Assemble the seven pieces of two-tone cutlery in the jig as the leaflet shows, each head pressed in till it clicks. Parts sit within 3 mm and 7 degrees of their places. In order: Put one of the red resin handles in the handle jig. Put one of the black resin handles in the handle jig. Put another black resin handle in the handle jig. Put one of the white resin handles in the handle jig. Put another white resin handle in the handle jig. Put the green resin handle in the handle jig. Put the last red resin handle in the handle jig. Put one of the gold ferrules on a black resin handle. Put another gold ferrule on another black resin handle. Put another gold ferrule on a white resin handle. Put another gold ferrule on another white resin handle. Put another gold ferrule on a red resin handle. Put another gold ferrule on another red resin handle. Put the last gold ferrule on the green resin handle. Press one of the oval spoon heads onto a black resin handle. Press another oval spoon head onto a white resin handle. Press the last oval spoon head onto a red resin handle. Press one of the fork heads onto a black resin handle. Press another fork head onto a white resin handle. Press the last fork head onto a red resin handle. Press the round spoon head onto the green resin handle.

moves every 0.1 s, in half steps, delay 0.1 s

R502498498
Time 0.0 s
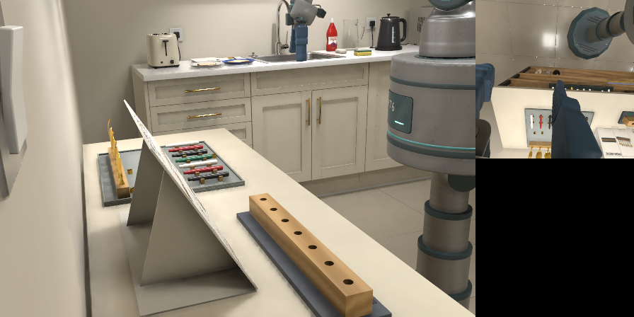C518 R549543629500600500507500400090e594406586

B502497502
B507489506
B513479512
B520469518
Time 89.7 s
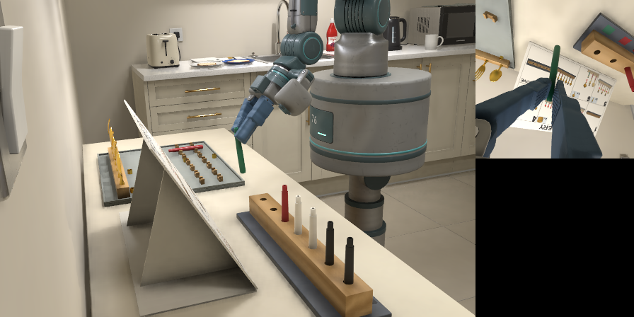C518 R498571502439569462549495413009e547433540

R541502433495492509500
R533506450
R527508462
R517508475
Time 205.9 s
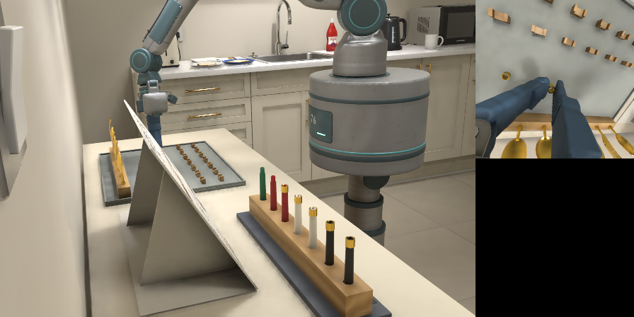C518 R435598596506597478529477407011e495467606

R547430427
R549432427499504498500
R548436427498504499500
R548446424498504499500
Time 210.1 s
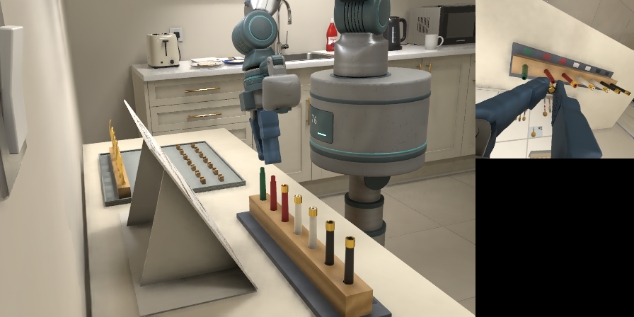C518 R513576473509595471529469409011e542438537

R507520485497500501500
R505522491
R503520497497500501500
R502516501
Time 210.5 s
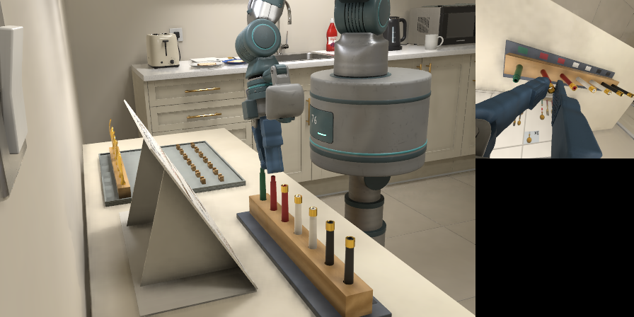C518 R514580470509595470529469410011e542441534

R501514503
R501514503
hold
R501500503
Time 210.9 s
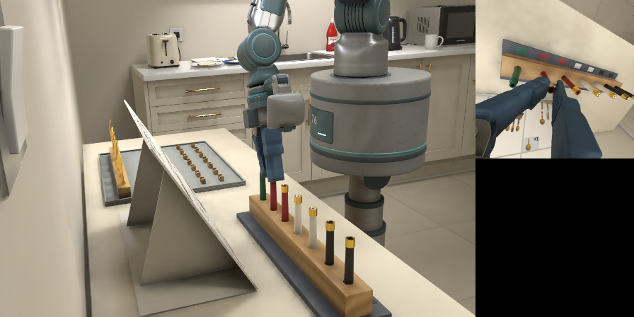C518 R514584470508595470529468410011e541444532

hold
hold
R501498503500500500515
R501498503500500500508
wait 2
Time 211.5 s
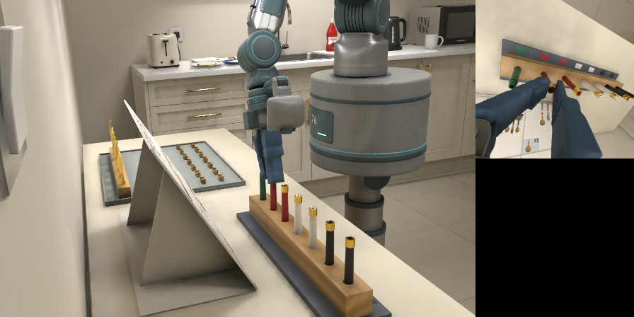C518 R514585469508595470529469410012e541444532

hold
hold
R501490503
R502476501
R497470510
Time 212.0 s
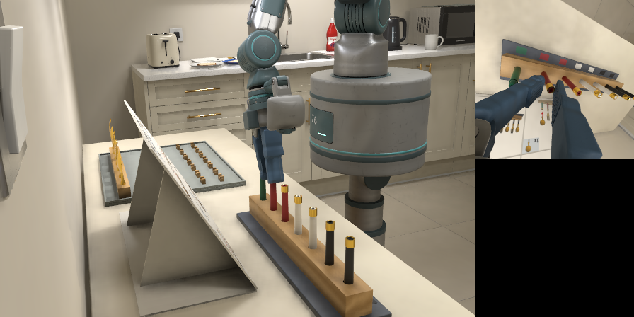C518 R514584469508595470529469410020e541444532

R490472526
R478478550501502498500
R467486576503506497500
R458492594506506495500
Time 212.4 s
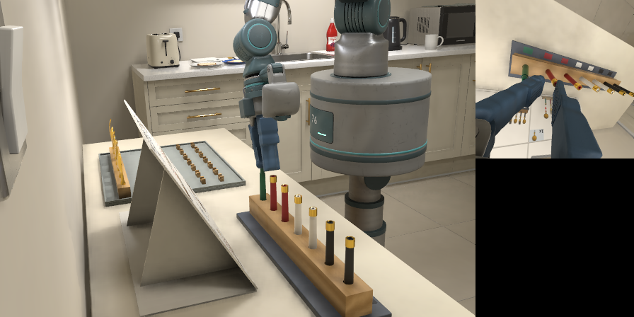C518 R511579475508595470529469410020e540440537

R456496600507506496500
R455498600507506496500
R456500602505506495500
R453500601505504495500
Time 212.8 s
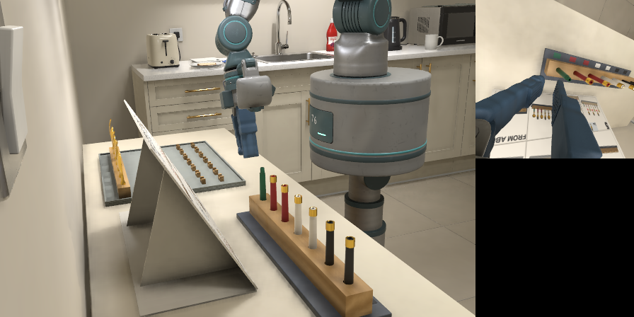C518 R501578495510596473523471407020e534437548

R452502601505502495500
R451502599503502495500
R450504599
R448506599503500497500
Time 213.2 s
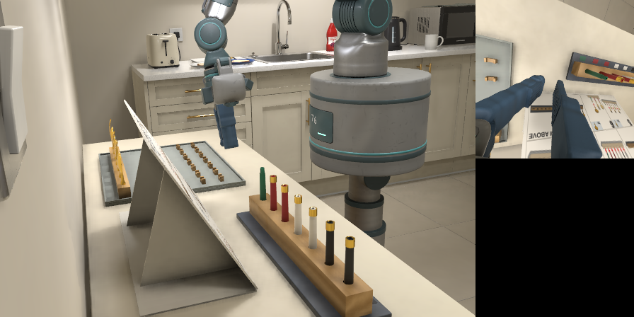C518 R491579517514596475520473406020e526436559

R447508597503500497500
R445510594
R446512594500498498500
R445514594
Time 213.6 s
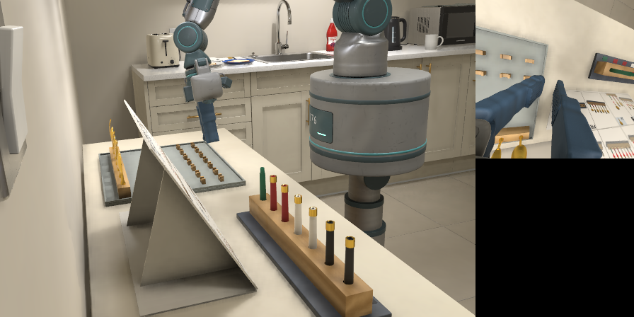C518 R479581538516596476519473406020e517439571

R443516593500496500500
R443516591501496502500
R442516591501496502500
R442518588501496504500
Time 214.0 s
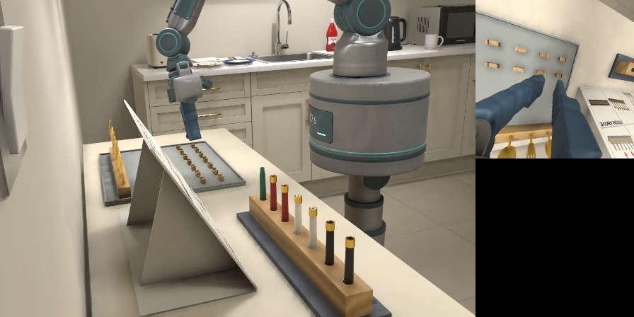C518 R466585559517595475521472406020e509445583

R439518589501496504500
R440518589501496504500
R441518589502496507500
R441518589502498507500
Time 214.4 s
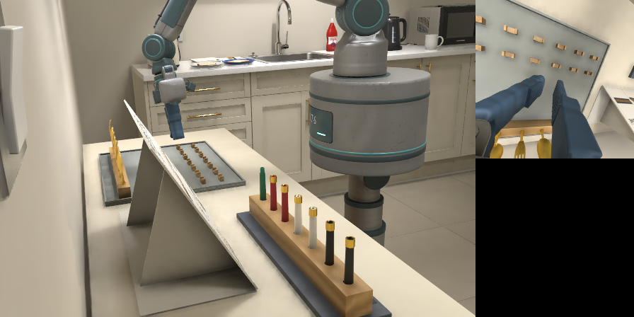C518 R453589579516596476525472407020e502453595

R440518586502498507500
R440520588503498509500
R442518587503500511500
R445518581503502509500
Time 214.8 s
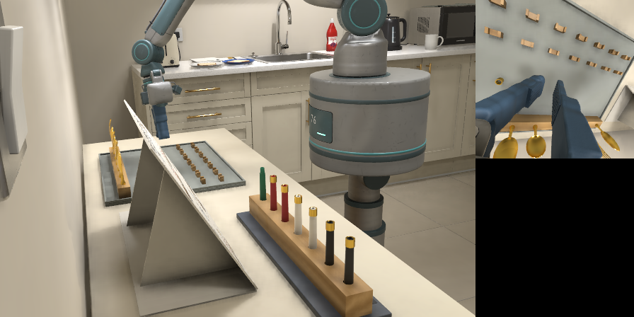C518 R439594599512597477528474408020e498462606

R453518571504502508500
R461518557
R470516543
R481514530
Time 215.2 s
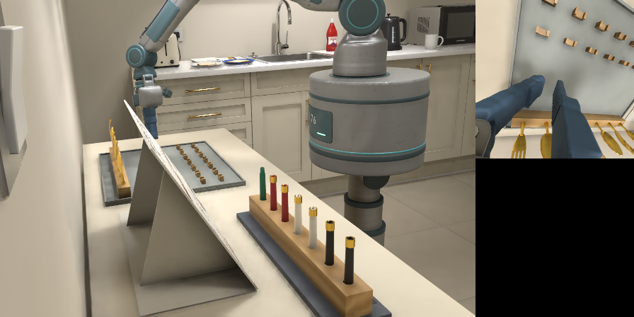C518 R428598615507597478528477407020e495473615

R488510517
R496506507
R499502502
hold
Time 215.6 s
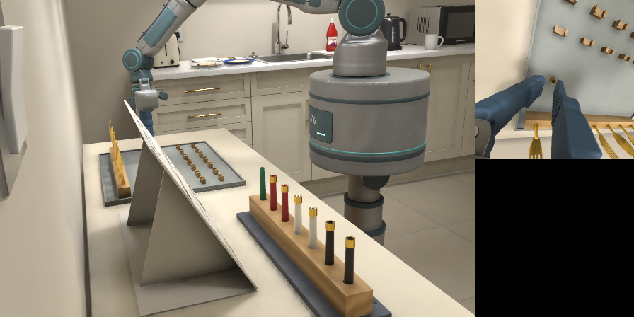C518 R425601620507597478528477407020e493478618

hold
hold
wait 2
R504496495
hold
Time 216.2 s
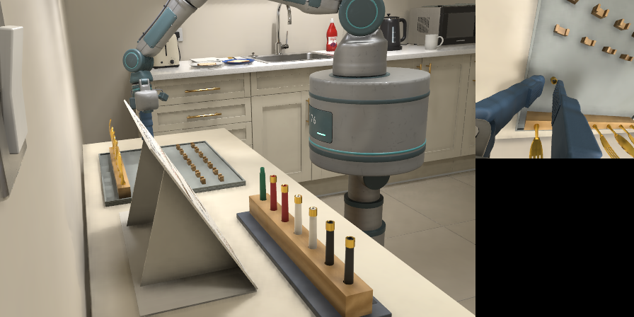C518 R425601620507597478528477407020e493478618

hold
hold
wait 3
R505508491
R507520483
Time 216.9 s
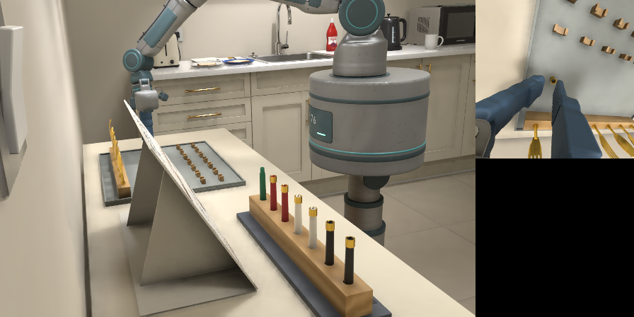C518 R425601619507597478528477407020e493478617

R508532481
R507536483
R507530492
R505518497
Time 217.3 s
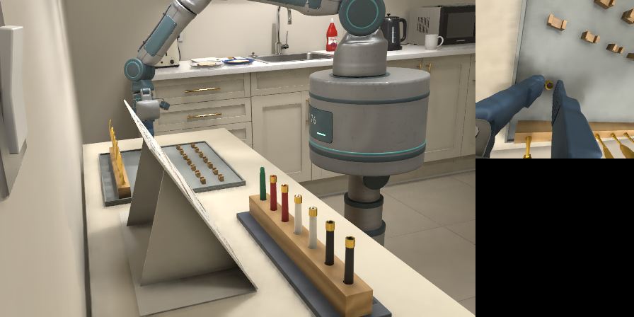C518 R426609616507597478528477407020e492482616

R502506501
hold
hold
R502498501500500500490
R502498501500500500490
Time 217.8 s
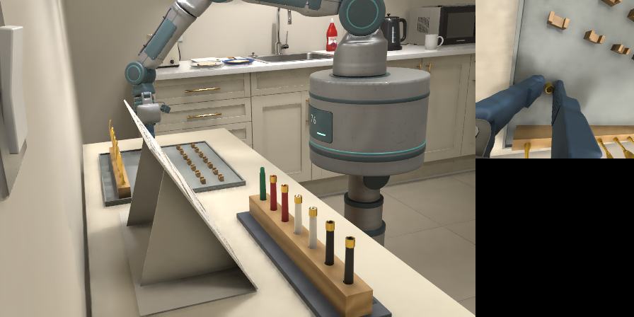C518 R426611616507597478528477407020e491484616

R502498499502500501484
hold
hold
hold
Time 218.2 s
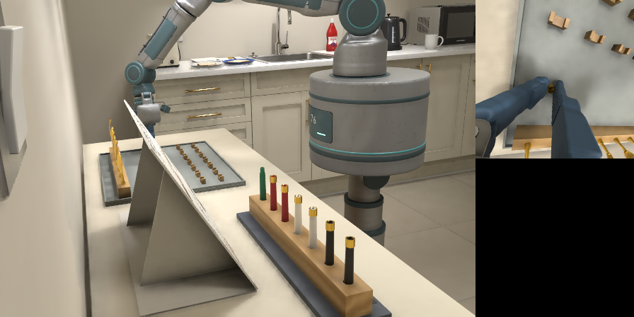C518 R426611616506598479528478407013e491484616

hold
hold
R502492499
R502482499
R502472499
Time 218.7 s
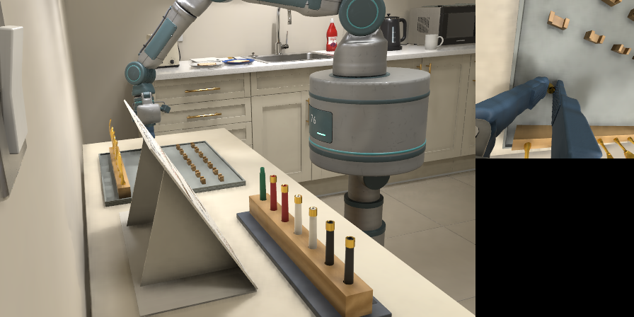C518 R426611616507598479528478407012e491483616

R502466499
R502474499
R502486501
hold
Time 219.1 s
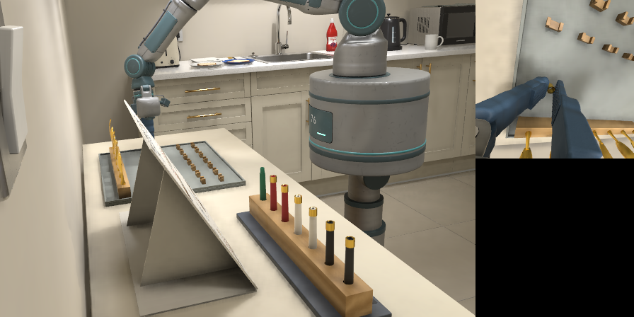C518 R426605616507598479528478407012e493479615

hold
hold
R510486486
R519472472
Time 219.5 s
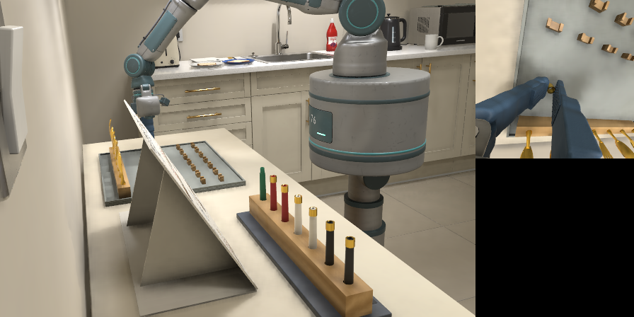C518 R426605616507598479528478407012e493479615

R530454455498500499500
R541442439497500497500
R546432430497502497500
R547430426496504499500
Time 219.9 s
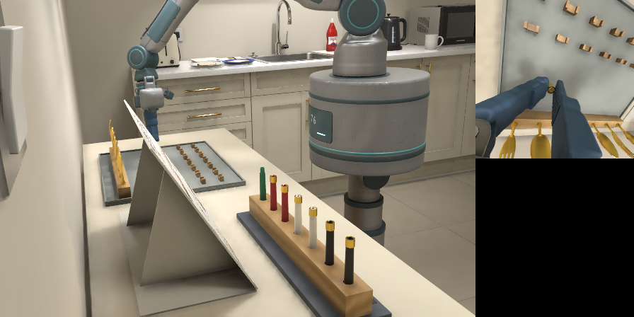C518 R432596607507597478528477407012e496467611

R548430427494504498500
R548436426494504498500
R550446424496504499500
R552456419497504497500
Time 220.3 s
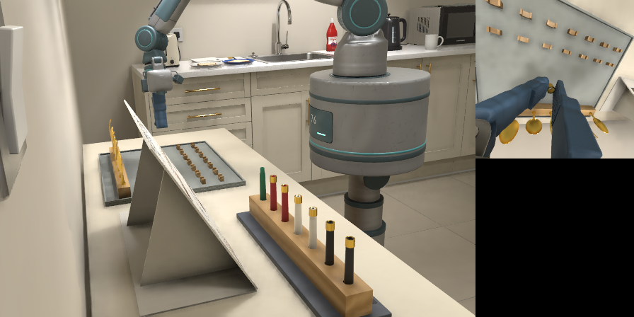C518 R442582591506597475525474407012e504451602

R557466413495504497500
R559476409495506497500
R561484408497506497500
R562490407497504495500
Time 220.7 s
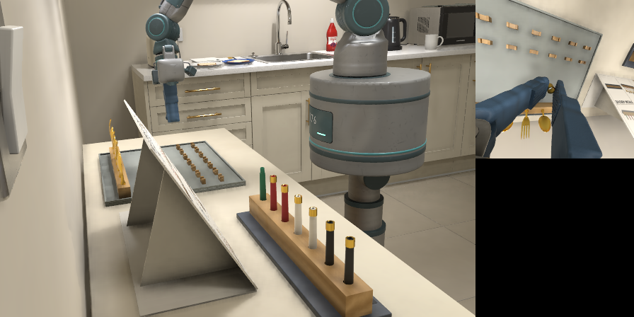C518 R453575573506596472521472406012e512441593

R562496407497502495500
R562498406497502495500
R561496408
R561496408
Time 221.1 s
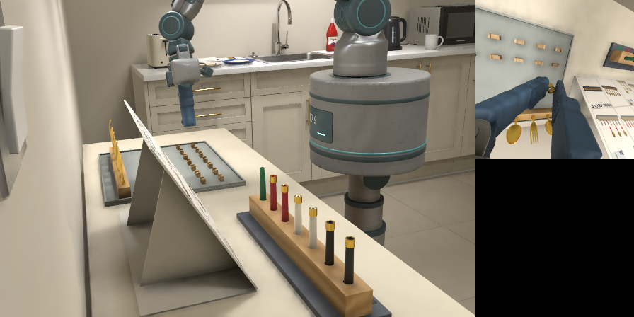C518 R467574552509595471518470406012e517436582

R560496408
R562498408
R560498410496498499500
R560498410496494499500
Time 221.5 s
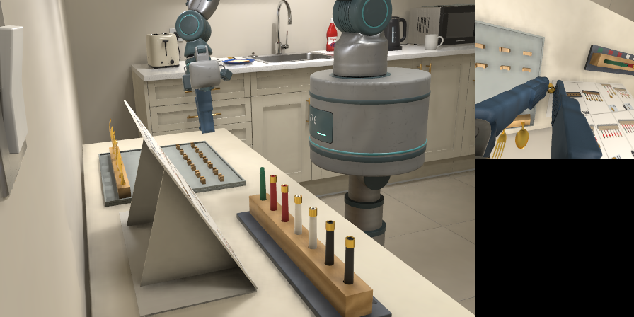C518 R480574532509595471517470406012e523434570

R561498410498492500500
R560496409498492502500
R558496409495492503500
R556498413495490503500
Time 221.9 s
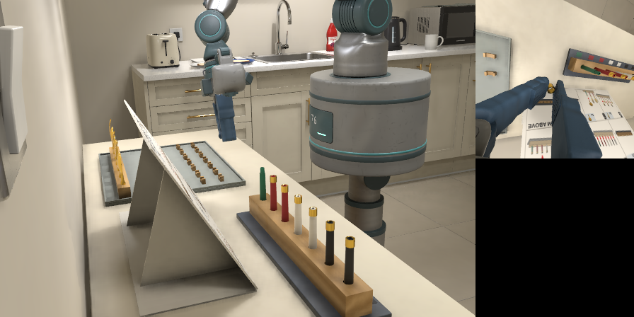C518 R493574511510595470522469408012e530433559

R552498421496490501500
R544498431496492501500
R535500448
R527500462
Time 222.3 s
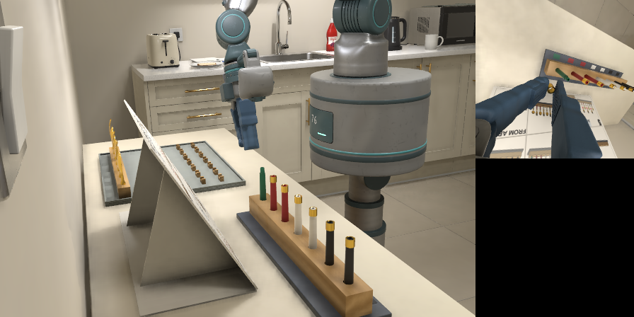C518 R504575493511595469529467410012e536434549

R519502474
R511502485
R506500494
hold
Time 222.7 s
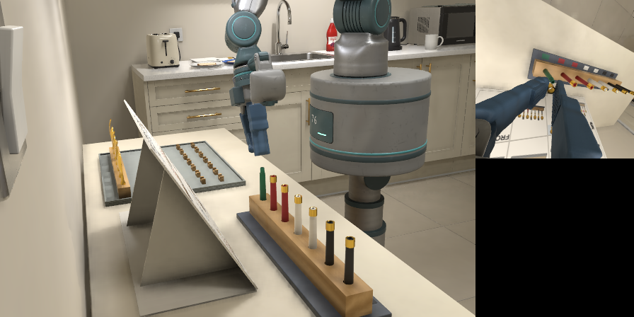C518 R508576487511594468529467410012e538435545

R501498503
hold
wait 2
R501498504
R500498506
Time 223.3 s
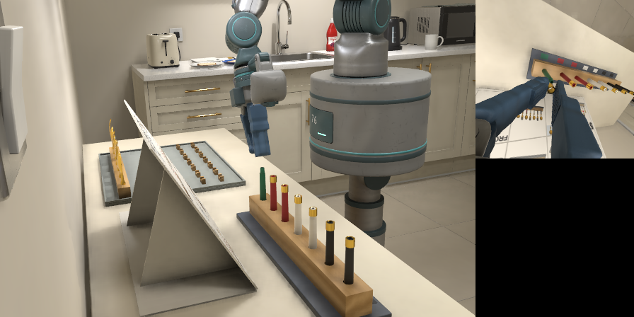C518 R509576486511594468529466410012e538435545

hold
hold
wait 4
R504504495
R507514485499500502500
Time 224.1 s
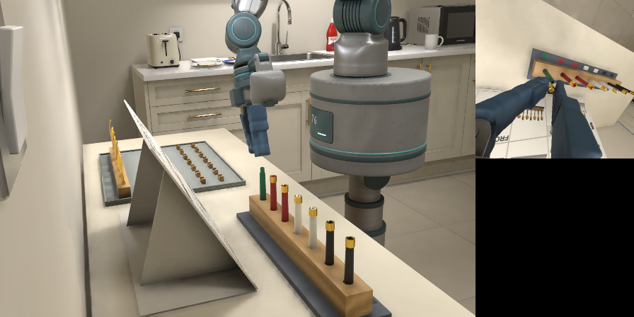C518 R508576487511594468529466410012e538435545

R507520485
R505522491
R503520499
R499516502
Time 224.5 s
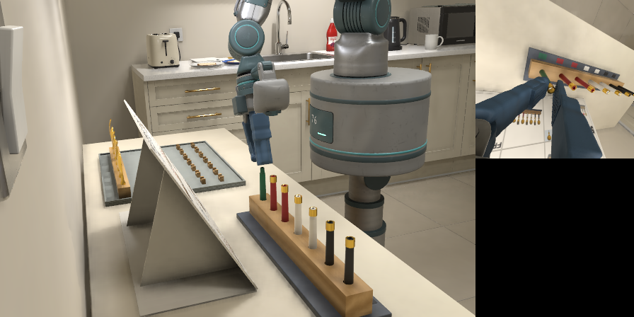C518 R509580483510594468529467410012e537439541

R501514503
R503518503
R501518503
hold
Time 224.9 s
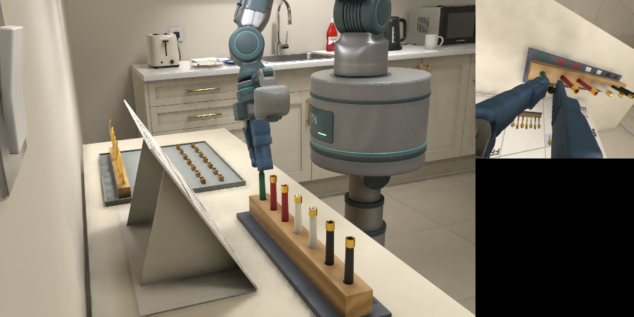C518 R509583483510594468529466410012e536441540

hold
R501504503
R502498501
R502496501
hold
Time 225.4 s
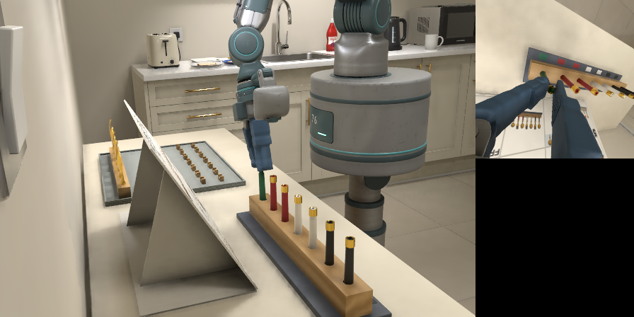C518 R509583483510594468529467410012e536440540

hold
hold
hold
hold
R502496501504500495500
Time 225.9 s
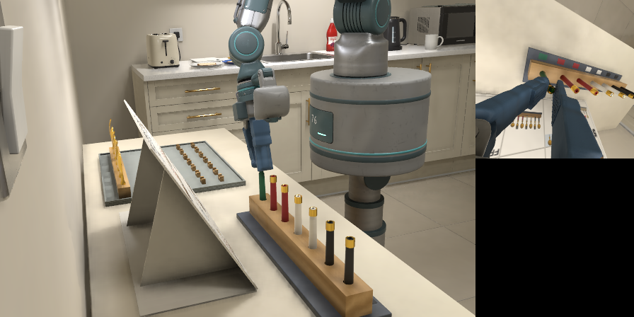C518 R509583483510594468529467410012e536440540

R502496501507500490500
R501498503511500485500
R501498503512500481500
R501498503513500479500
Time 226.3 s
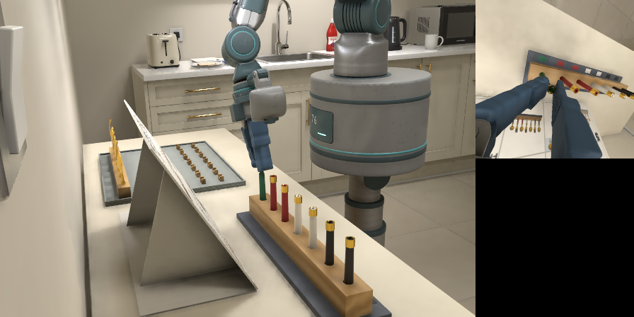C518 R509583483517595473527469409012e535442539

R501496503514500477500
R503496505515498480500
R501496504514500481500
R501498503512500483500
